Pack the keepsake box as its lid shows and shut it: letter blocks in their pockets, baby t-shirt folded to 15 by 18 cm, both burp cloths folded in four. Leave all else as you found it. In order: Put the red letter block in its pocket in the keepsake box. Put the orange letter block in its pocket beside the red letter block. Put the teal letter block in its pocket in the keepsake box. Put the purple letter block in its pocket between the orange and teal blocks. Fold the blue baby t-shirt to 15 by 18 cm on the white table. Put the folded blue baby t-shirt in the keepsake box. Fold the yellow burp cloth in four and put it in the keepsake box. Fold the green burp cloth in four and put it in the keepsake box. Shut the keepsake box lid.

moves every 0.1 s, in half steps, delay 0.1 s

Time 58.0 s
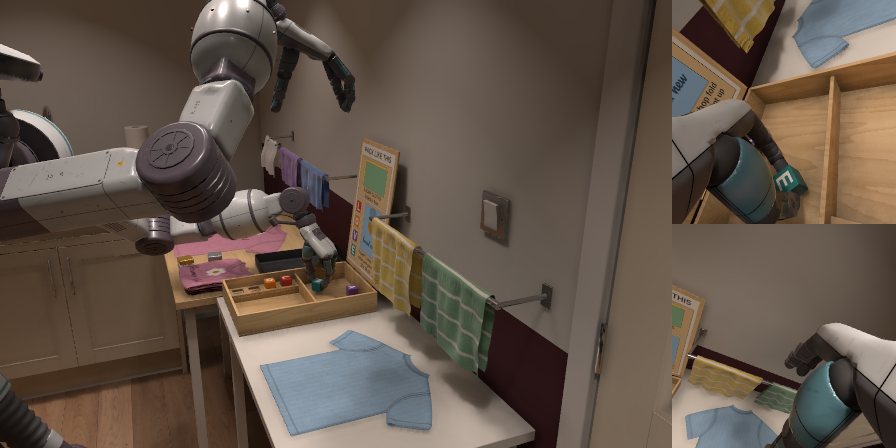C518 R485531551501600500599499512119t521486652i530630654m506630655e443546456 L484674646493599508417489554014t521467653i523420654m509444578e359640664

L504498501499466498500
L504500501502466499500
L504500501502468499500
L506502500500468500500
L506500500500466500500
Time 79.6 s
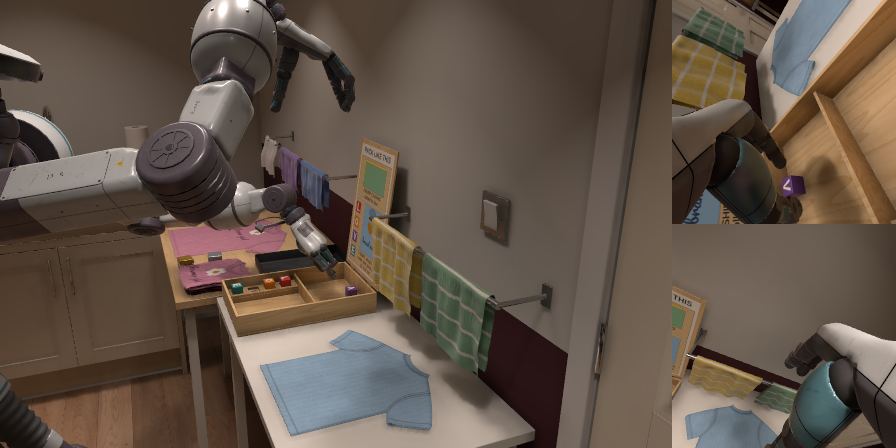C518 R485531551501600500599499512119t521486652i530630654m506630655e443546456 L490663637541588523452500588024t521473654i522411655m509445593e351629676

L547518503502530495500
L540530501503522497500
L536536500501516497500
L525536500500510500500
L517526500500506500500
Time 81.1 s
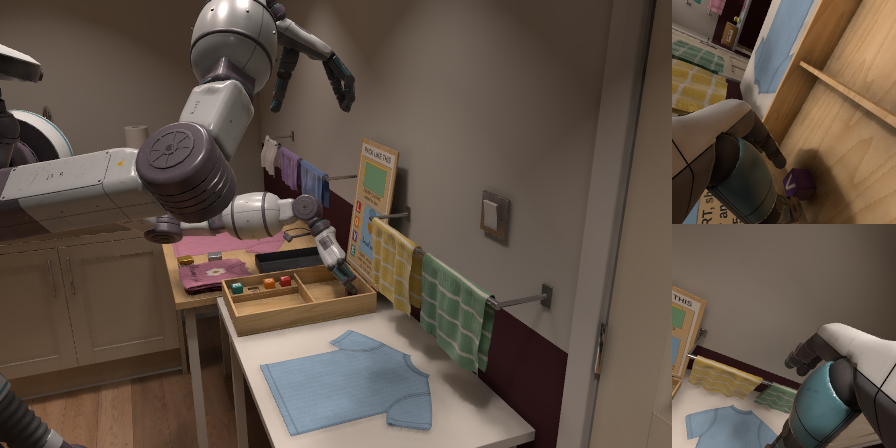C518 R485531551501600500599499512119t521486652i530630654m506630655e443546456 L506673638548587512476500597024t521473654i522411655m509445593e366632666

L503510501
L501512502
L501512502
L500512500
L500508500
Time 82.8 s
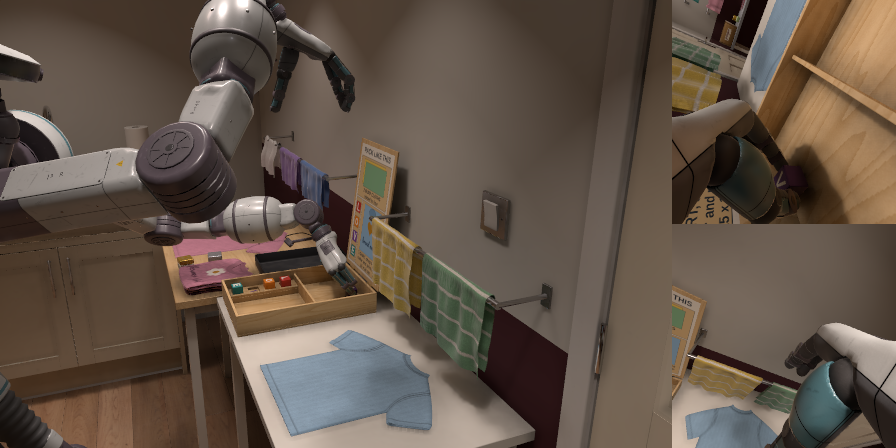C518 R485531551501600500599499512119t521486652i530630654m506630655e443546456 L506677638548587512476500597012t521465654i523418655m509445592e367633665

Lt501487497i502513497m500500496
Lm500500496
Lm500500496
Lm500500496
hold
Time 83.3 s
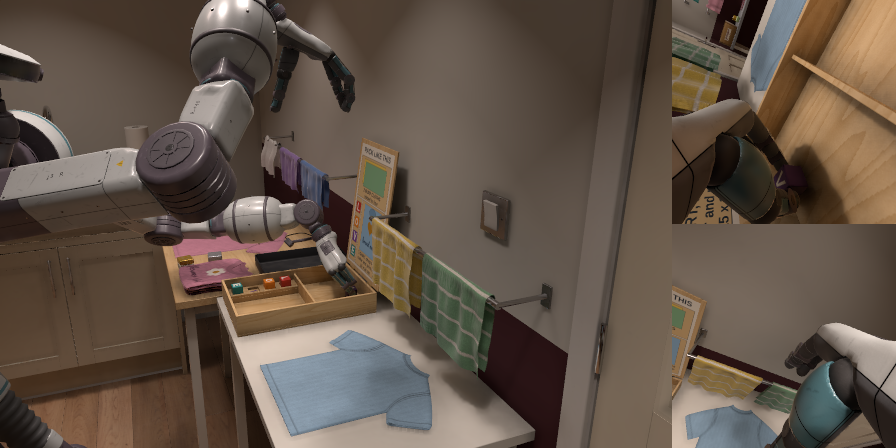C518 R485531551501600500599499512119t521486652i530630654m506630655e443546456 L506677638548587512476500597011t521464653i523419655m509446586e367633665

Lm500500496
L496498499500498500500
L489496498500494500500m500499497
L480492498500490500500
L474488498500486500500
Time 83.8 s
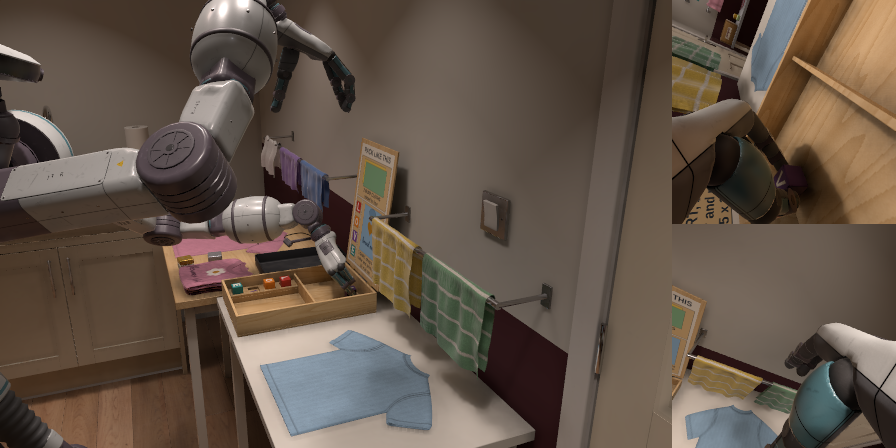C518 R485531551501600500599499512119t521486652i530630654m506630655e443546456 L506677638548587512475500597011t521464653i523419655m509446581e366633666

L470488500500482500500
L472492497500482500500
L480494498499478498500
L490498497499472498500
L496500499500468500500
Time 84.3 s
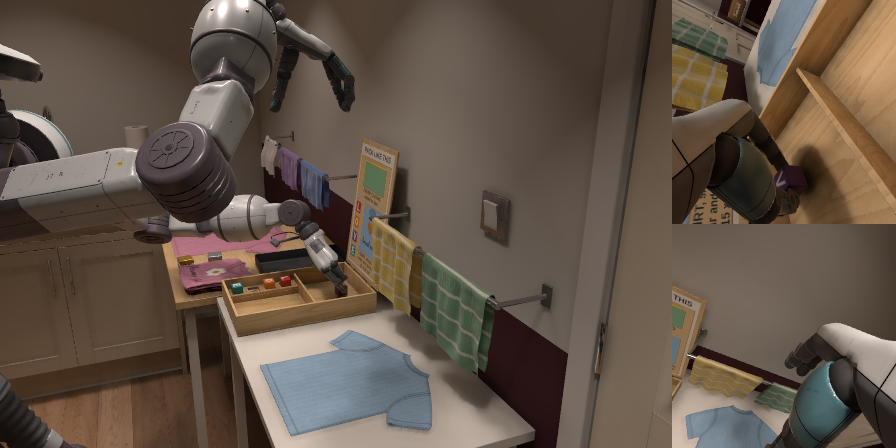C518 R485531551501600500599499512119t521486652i530630654m506630655e443546456 L499675638546587521459500591012t521464653i523419655m509445579e357634670

L497498499500466500500
L497498499500466500500
L497500497500468500500
L497500499500468500500
L497500499499466498500
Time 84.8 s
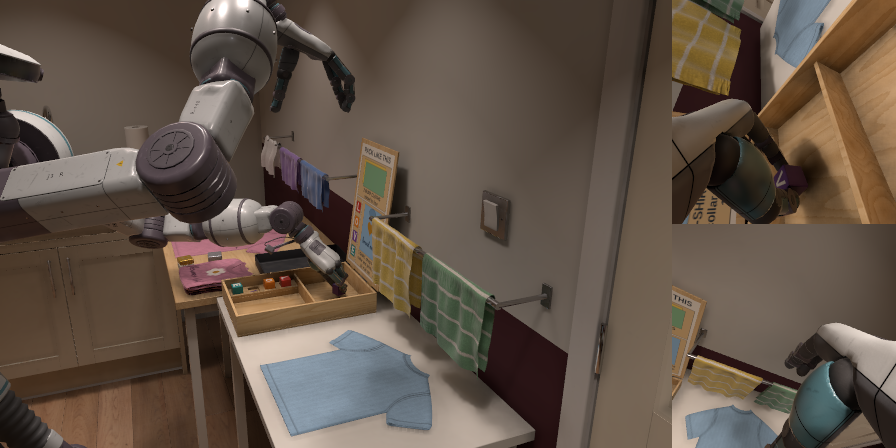C518 R485531551501600500599499512119t521486652i530630654m506630655e443546456 L497675638537587533434500575012t521464653i523419655m509445579e354637669

L497500499501466497500
L497502499502466499500
L499498498502466499500
L497500499500466500500
L497502499500468500500
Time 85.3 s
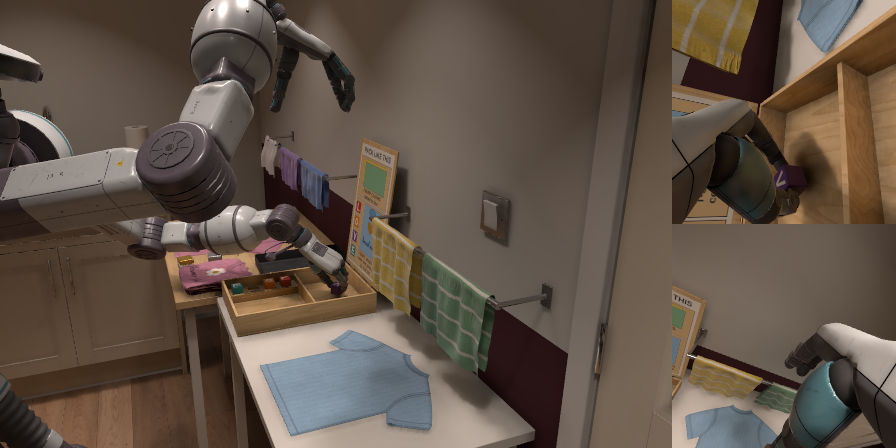C518 R485531551501600500599499512119t521486652i530630654m506630655e443546456 L496674638526587543414500551012t521464653i523419655m509445579e355644662

L498500501503468501500
L498500501503466501500
L499500498500466500500
L499502498500468500500
L499500498503468501500e523512469
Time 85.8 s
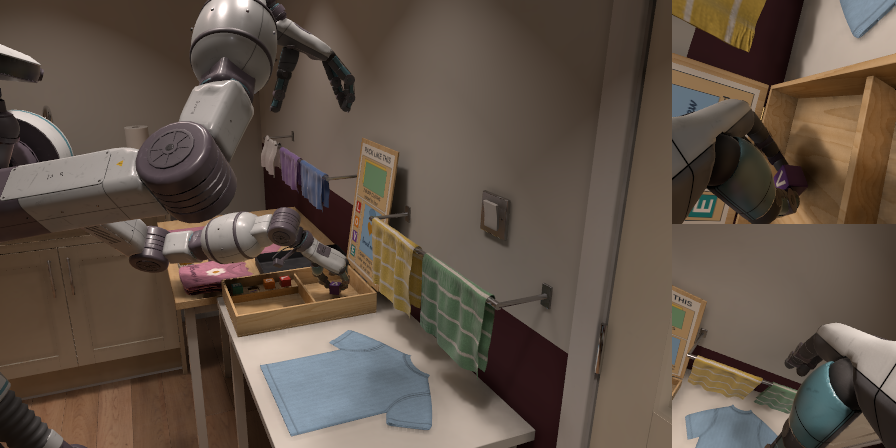C518 R485531551501600500599499512119t521486652i530630654m506630655e443546456 L495675639513587548403500525012t521464653i523419655m509445579e359650653

L497500499503466501500
L498500501502466499500
L500502500500468500500
L500502500501468502500
L502502499503466501500
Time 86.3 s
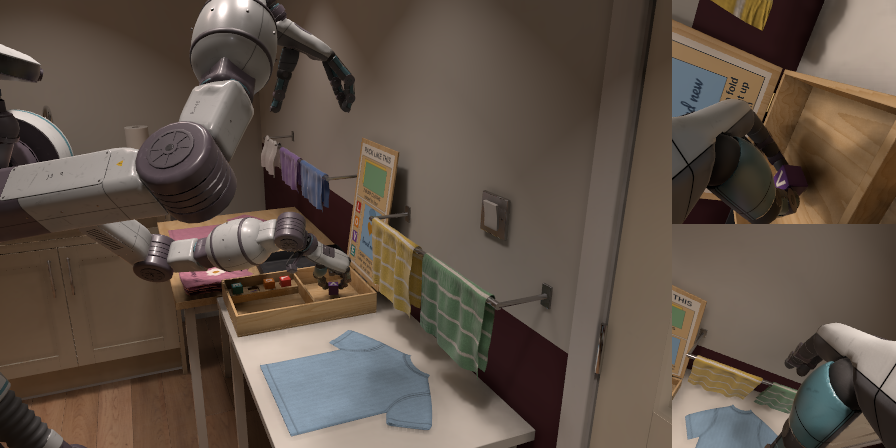C518 R485531551501600500599499512119t521486652i530630654m506630655e443546456 L494675639497587549400500492012t521464653i523419655m509445579e365654645

L502502499503466501500
L500504500501470502500
L498510501500474500500
L499512503502480499500
L500510500503486501500
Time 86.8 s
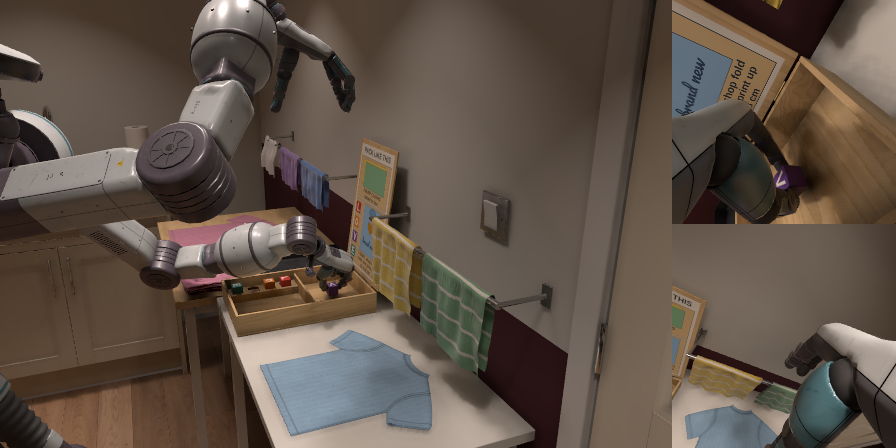C518 R485531551501600500599499512119t521486652i530630654m506630655e443546456 L494676639482587546407500464012t521464653i523419655m509445579e372655636

L500504500501492502500
L500502500500496500500
hold
hold
Lt502488497i501511497m500499499
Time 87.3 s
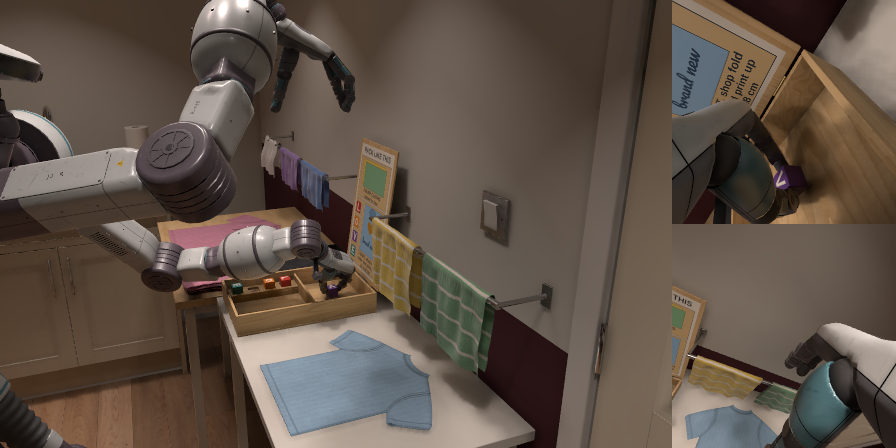C518 R485531551501600500599499512119t521486652i530630654m506630655e443546456 L493677640479587545409500458012t521464653i523419655m509445579e374655633

Lt501495499i501505499
Lt500501500i501500500m500501500
Li500499500m500501501
Lt500501500
Li499499500
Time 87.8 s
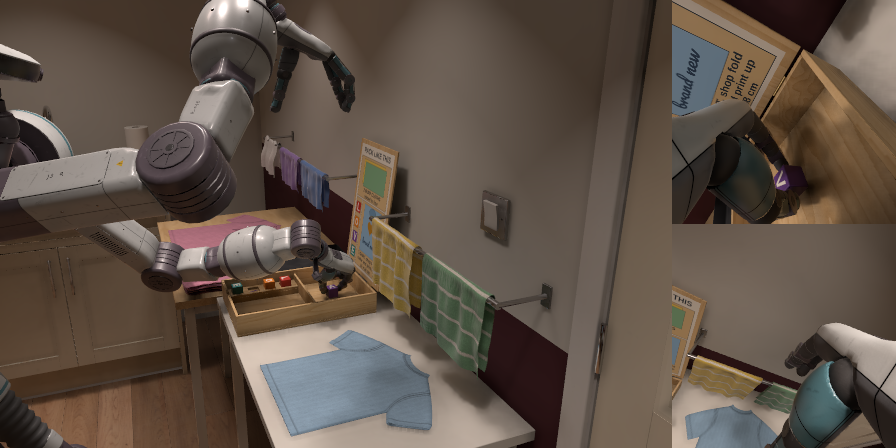C518 R485531551501600500599499512119t521486652i530630654m506630655e443546456 L493677640479587545409500458014t521466654i523417655m509445579e374655633

Lt500502500i500498500
Lt500507500i499494500m500500502
Lt500509500i499492500m500501507
Lt500510500i499490500m500501509
Lt500508500m500501509
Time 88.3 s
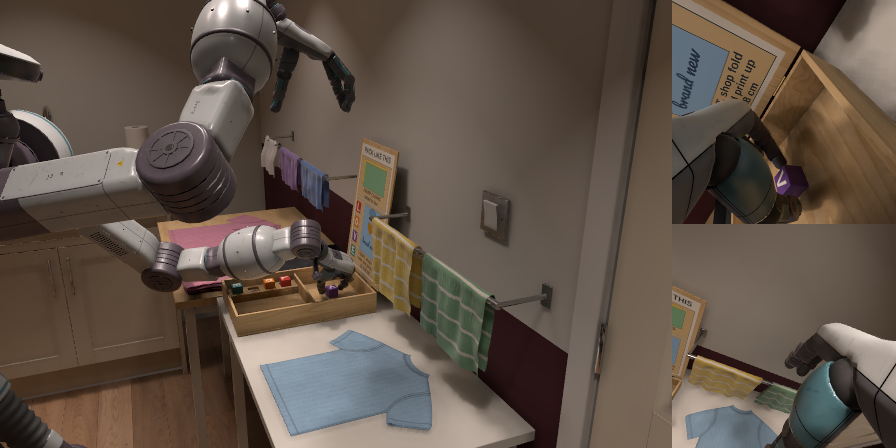C518 R485531551501600500599499512119t521486652i530630654m506630655e443546456 L493677640479587545409500458025t521473654i522410655m509446584e374655633

Lm500500506
hold
Lm499499502
hold
Lm500500501
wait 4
L499500498500508500500
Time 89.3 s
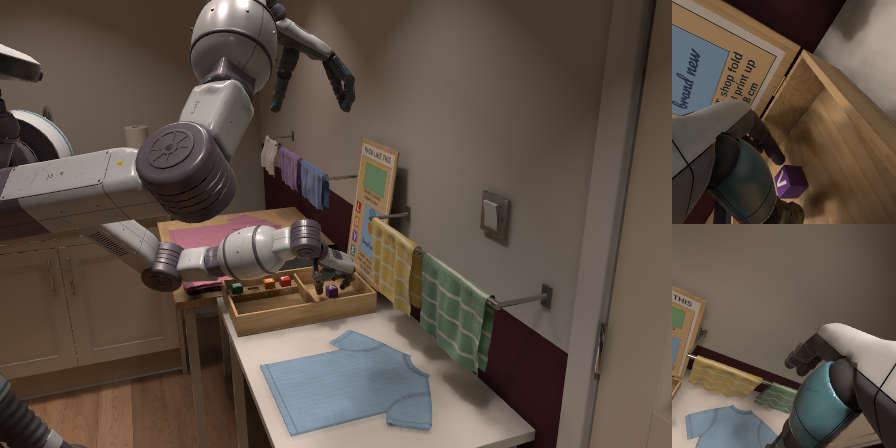C518 R485531551501600500599499512119t521486652i530630654m506630655e443546456 L493677640479587545409500458034t521479654i522404655m509446593e374655633

L499500498498516501500
L498500501497524503500
L496500501497530503500e473494539
L496500501496534501500
L496500501494534502500
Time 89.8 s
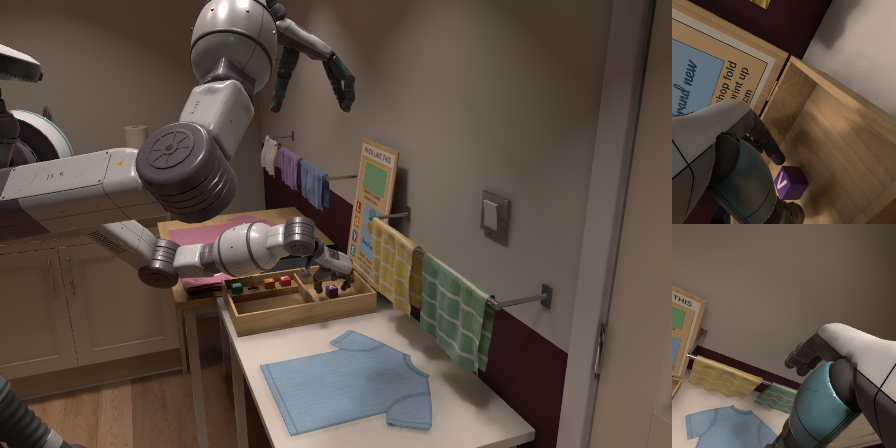C518 R485531551501600501599499512119t521486652i530630654m506630655e443546456 L493677639486587547403498476034t521480654i522404655m509446593e370655638

L496498501494534502500
L496500501494534502500
L496500501496534501500
L499500503496534501500
L499498503494534502500
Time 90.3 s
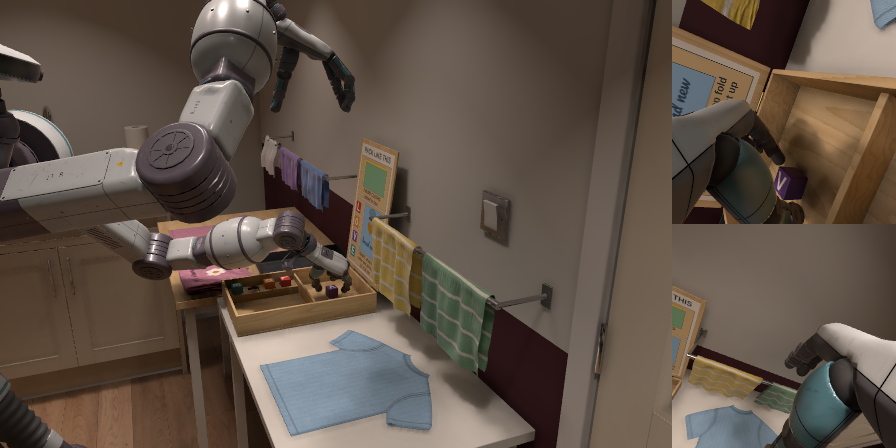C518 R485531551501600501599499512119t521486652i530630654m506630655e443546456 L493677639500588547400496507034t521480654i522404655m509446593e362653648

L496500501494532502500
L497498503494532502500
L497500503495534504500
L499498504495534504500
L497500503494534502500
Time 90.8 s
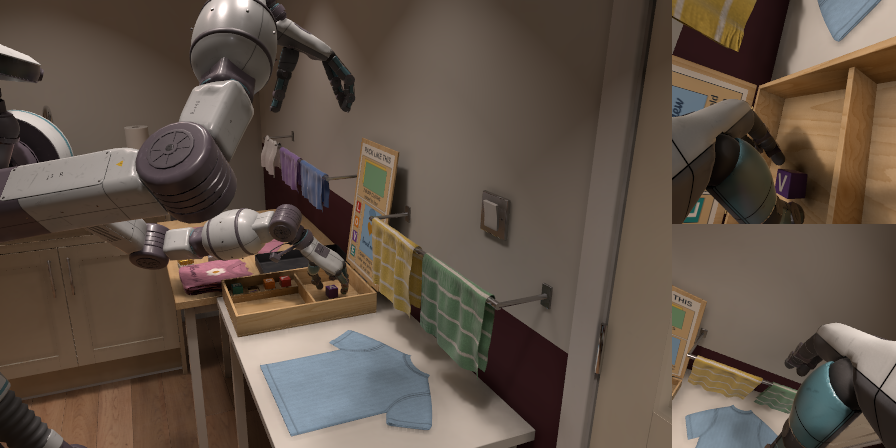C518 R485531551501600500599499512119t521486652i530630654m506630655e443546456 L493677639511590542407494537034t521480654i522404655m509446593e358648657

L499500503494534502500
L497500503494534502500
L499498503494534502500
L499498504497532503500
L499500503497532503500
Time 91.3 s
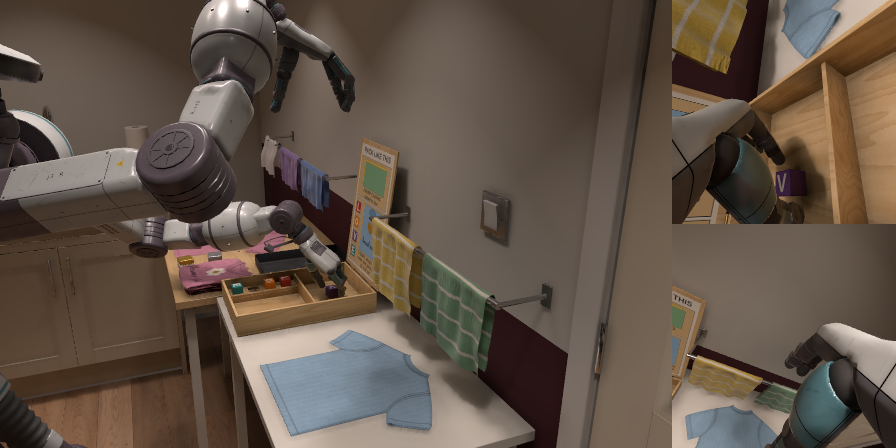C518 R485531551501600500599499512119t521486652i530630654m506630655e443546456 L493677639521592533423495564034t521480654i522404655m509446593e355642664

L497500503495534504500
L497500503494534502500
L499498504494532502500
L499500503497530503500
L501500502497526503500
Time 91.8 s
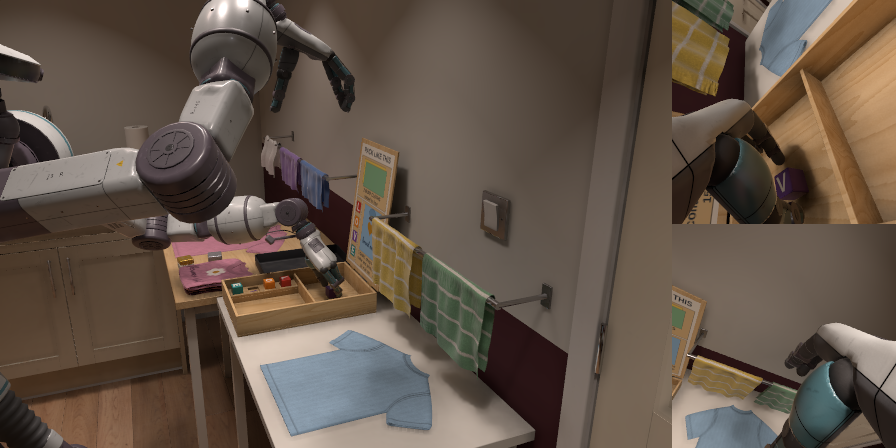C518 R485531551501600500599499512119t521486652i530630654m506630655e443546456 L492677640528593523446496584034t521480654i522404655m509446593e356637667

L501500502497518503500
L501500502498512501500
hold
L500500500500502500500
hold
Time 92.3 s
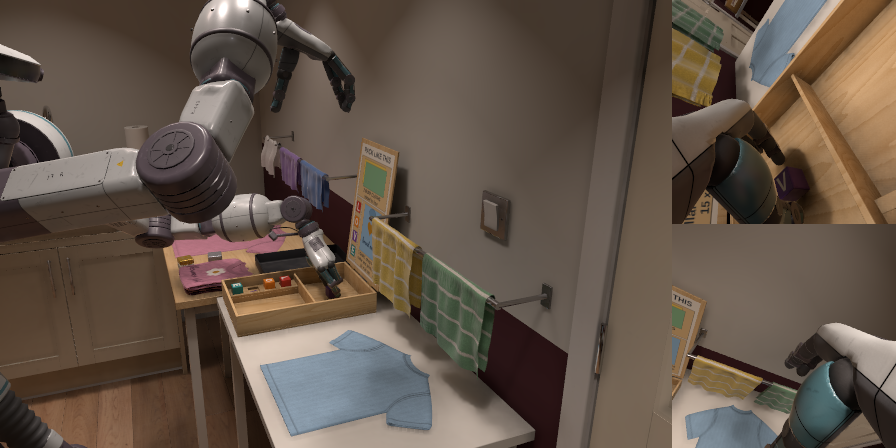C518 R485531551501600500599499512119t521486652i530630654m506630655e443546456 L493677640530594518457497590034t521480654i522404655m509446593e359636668

hold
L498502501t500497500i500503500
L498502501501500502500t500494500i500506500
L499500503i500507500
Lt500495500i500507500
Lt500495500i501507500
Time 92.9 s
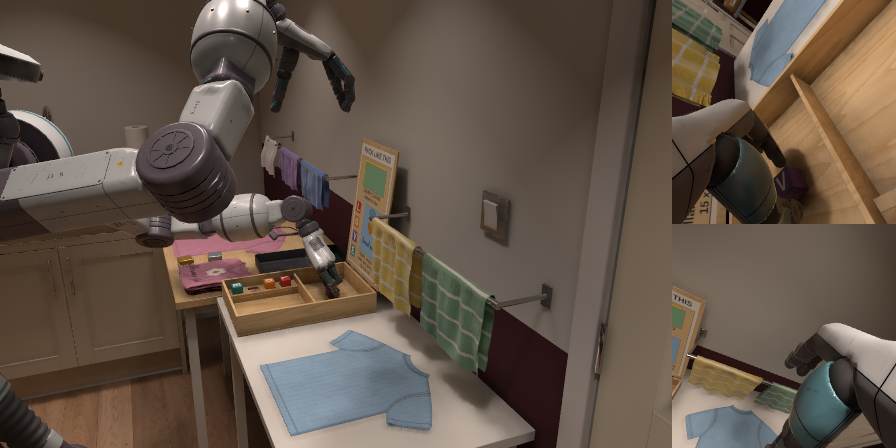C518 R485531551501600500599499512119t521486652i530630654m506630655e443546456 L492677640529594518458496591027t521475654i522409655m509446593e359635668

Lt500495500i501507500
Lt500494500i501507500
Lt500494500i501507500
Lt500494500i501507500
Lt500498499i500503499
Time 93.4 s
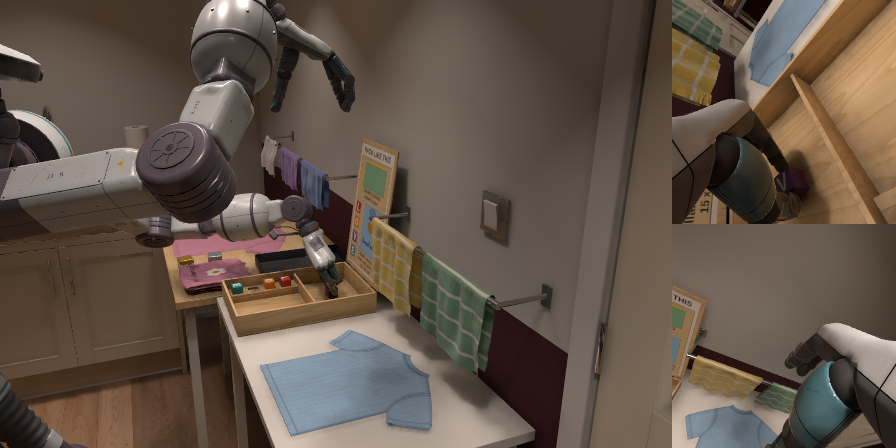C518 R485531551501600500599499512119t521486652i530630654m506630655e443546456 L492677640529594518458496591015t521468654i523419655m509446593e359635668

Lt501493498i501507498m500500498
Lt501489497i502511497m500501496
Lt501487497i502512497
Lt501487497i502513496m500500496
L500498500m500500496
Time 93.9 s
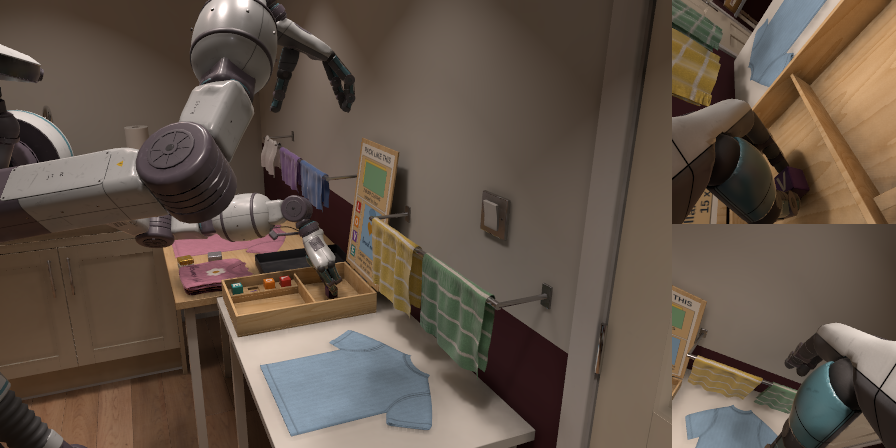C518 R485531551501600500599499512119t521486652i530630654m506630655e443546456 L492677640529594518458496591012t521466653i524421655m509447590e359635668

L500484500m500500496
L500468500m500500496
L500448500
L498438501m500500496
L490440501500494500500
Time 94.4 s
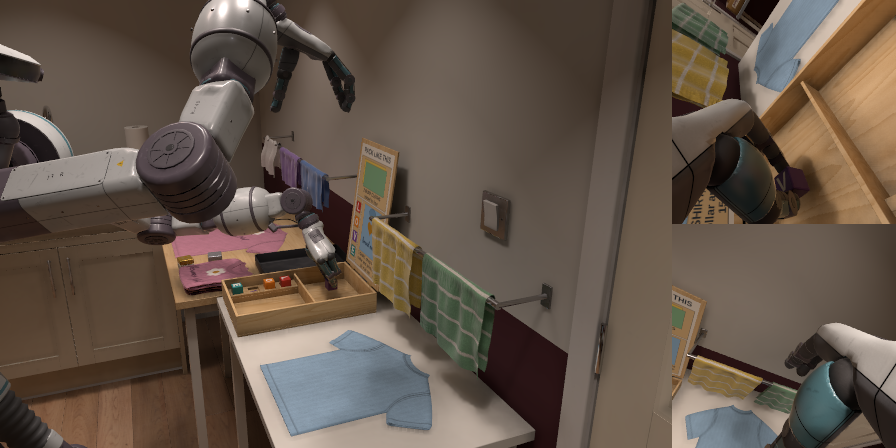C518 R485531551501600500599499512119t521486652i530630654m506630655e443546456 L492669640529594518458496590012t521467653i524422655m509446583e360633669

L478456499498486501500m500499497
L470474500498478501500
L464488500500470500500
L460496499500468500500t502487497m500499498
L457498498499468498500
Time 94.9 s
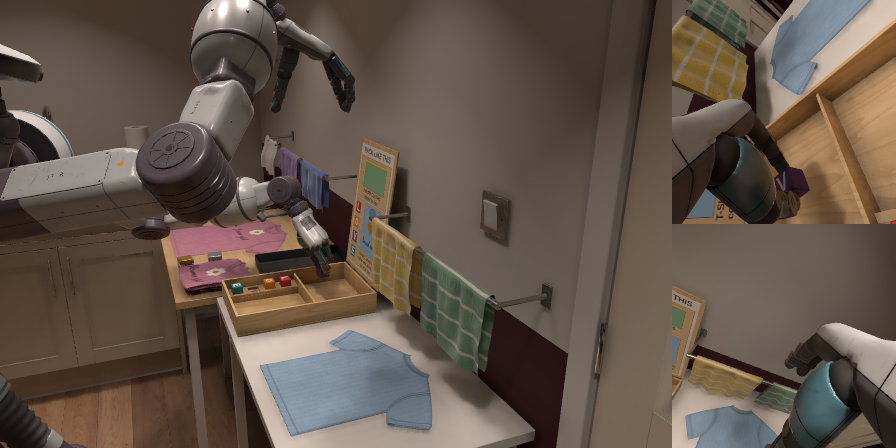C518 R485531551501600500599499512119t521486652i530630654m506630655e443546456 L485660640525594523442496581013t521467653i524422655m509445580e354631673

L457498498499468498500
L457500498500468500500
L458498500500468500500
L458500500500468500500
L458500500500466500500
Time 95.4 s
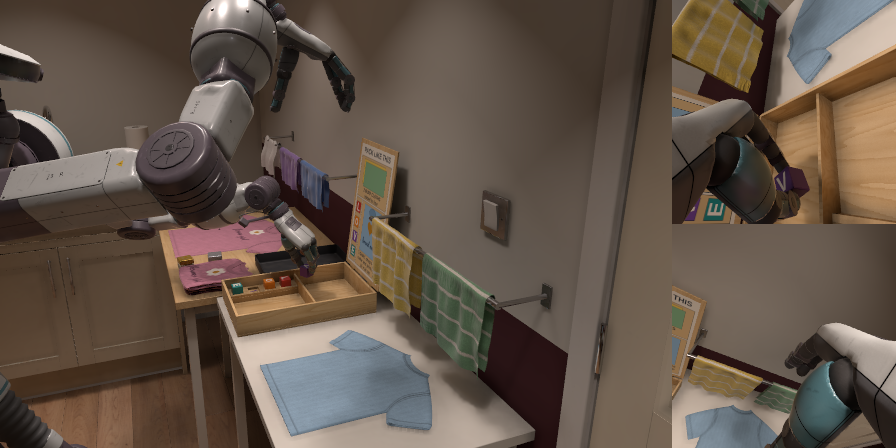C518 R485531551501600501599499512119t521486652i530630654m506630655e443546456 L474660640518594529420497560013t521466653i524421655m509444578e342632677

L460498499500466500500
L460500499501468502500
L458498500501468502500
L458500500500468500500
L458500500500468500500
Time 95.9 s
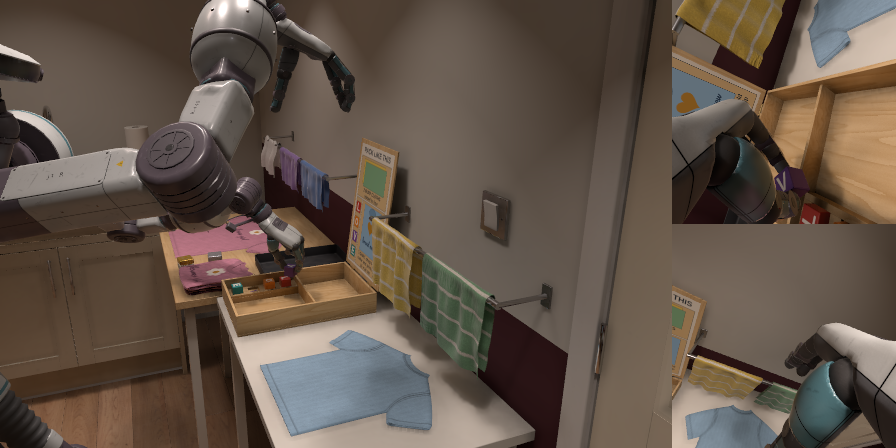C518 R485531551501600500599499512119t521486652i530630654m506630655e443546456 L463659641509594533407497537013t521466653i524421655m509444578e334635677

L458498500501466502500
L458498500501466502500
L460500499502468499500
L460500499502468499500
L458498502501468502500
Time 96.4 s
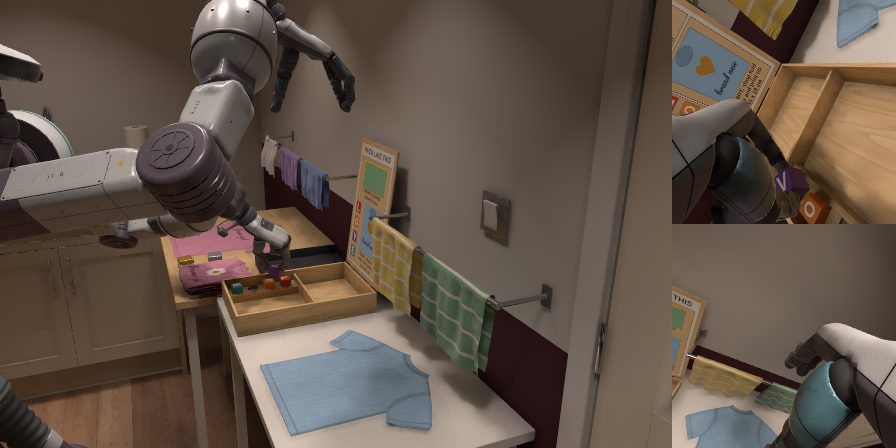C518 R485531551501600500599499512119t521486652i530630654m506630655e443546456 L452659641500594534400497507013t521466653i524421655m509444578e329639675

L458500502501466502500
L460500499501466502500
L460502499501468502500
L462510500501472502500
L469522502501476502500
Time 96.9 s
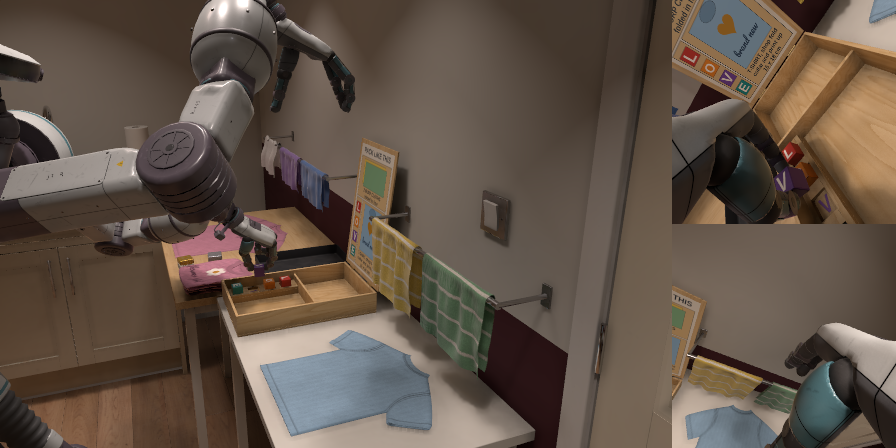C518 R485531551501600500599499512119t521486652i530630654m506630655e443546456 L439659641489594532403497474013t521466653i524421655m509444578e326643672

L480534503501486502500
L489544504
L494540502
L496528501
L498514501
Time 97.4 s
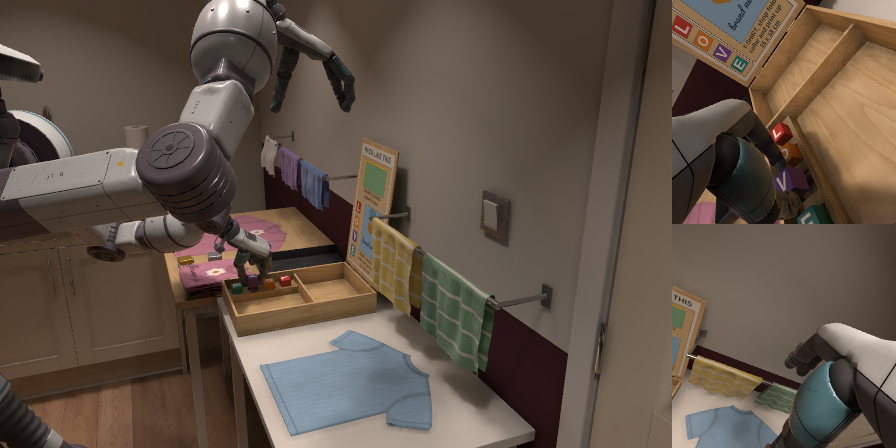C518 R485531551501600500599499512119t521486652i530630654m506630655e443546456 L435668642485594531406496466013t521466653i524421655m509444578e321647669

L500506500
hold
hold
L500502500500498500500
L502502499500496500500
L504504499500496500500
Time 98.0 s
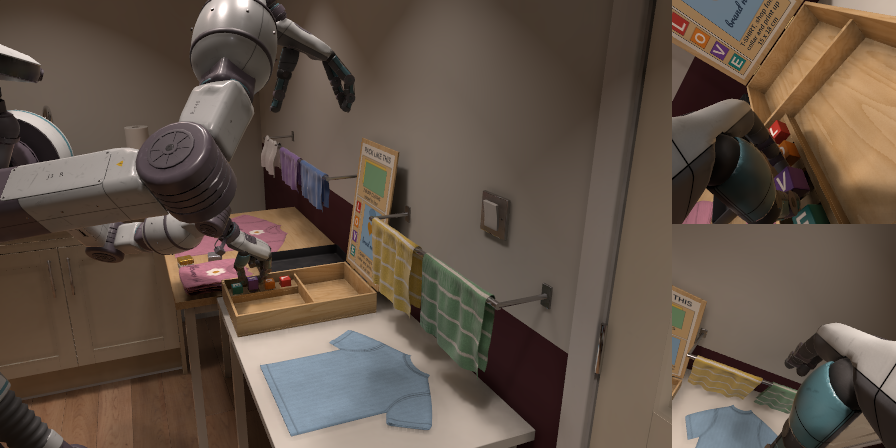C518 R485531551501600500599499512119t521486652i530630654m506630655e443546456 L435670642485594531406496465013t521466653i524421655m509444578e321647669

L504504499500496500500
Lt503487497
L500502500
L500504500
L500506500
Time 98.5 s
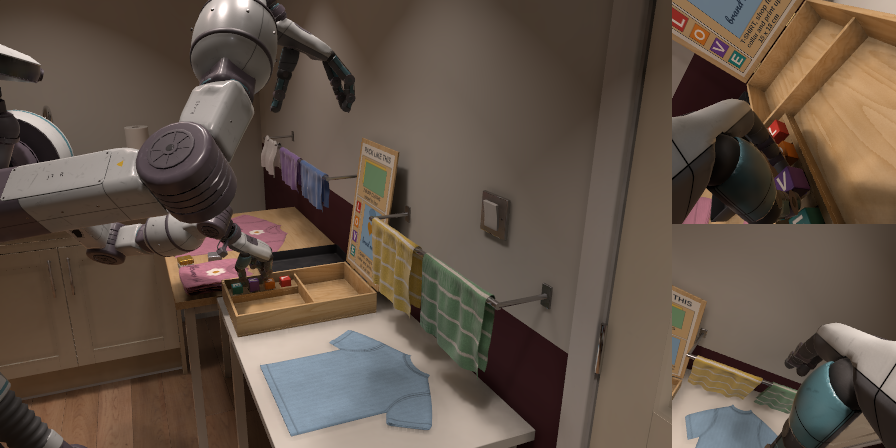C518 R485531551501600500599499512119t521486652i530630654m506630655e443546456 L435671642484594530407496463013t522466653i524421655m509444578e322648668

L500504500
L500504500
L500504500
L500506500
L500506500
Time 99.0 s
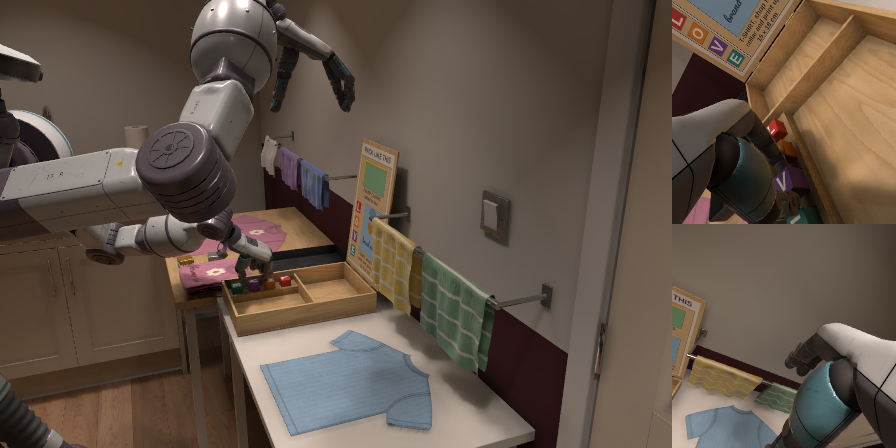C518 R485531551501600500599499512119t521486652i530630654m506630655e443546456 L435671642484594530407496463013t522466653i524421655m509444578e321649667

L500498500
hold
hold
hold
hold
hold
